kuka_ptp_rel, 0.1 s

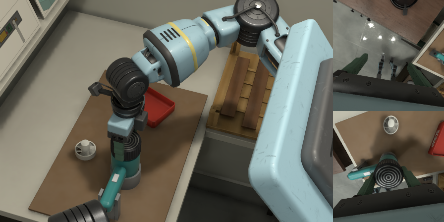R joints -32 125 51 98 106 -76 -129, 519 -362 145, 0 0 -100, -28 -96 0, 70. L joints 140 20 -94 79 110 -98 60, 540 92 296, 0 0 -100, 0 -100 0, 110. Torso joints 397. Base. Camera 454 472 1151, -2 -69 -73, -100 -4 7

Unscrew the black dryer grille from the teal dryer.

R: PTP_REL {A1 -0.09, A2 0.03, A3 0.13, A4 0.00, A5 -0.01, A6 0.01, A7 -2.92}
R: GRIP(56.1)
